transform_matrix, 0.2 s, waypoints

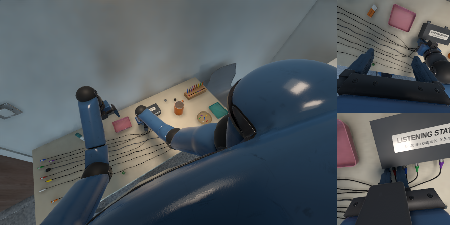R 587 -151 35, 21 -1 -98, -7 -100 0, 17. L 579 31 287, 4 -4 -100, 0 -100 4, 94. Base. Camera 87 -39 940, 44 -30 -85, -57 -82 0
right matrix: 0.976 -0.069 0.206 0.587 -0.068 -0.998 -0.013 -0.151 0.206 -0.002 -0.978 0.035; gripper: 0.017
left matrix: 0.999 0.004 0.039 0.579 0.005 -0.999 -0.039 0.031 0.039 0.039 -0.998 0.287; gripper: 0.094
base: 0.000 0.000 0.000

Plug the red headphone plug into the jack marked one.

right matrix: 0.976 -0.068 0.206 0.586 -0.067 -0.998 -0.013 -0.151 0.206 -0.002 -0.978 0.035; gripper: 0.023
left matrix: 0.999 0.004 0.040 0.578 0.005 -0.999 -0.039 0.031 0.040 0.039 -0.998 0.287
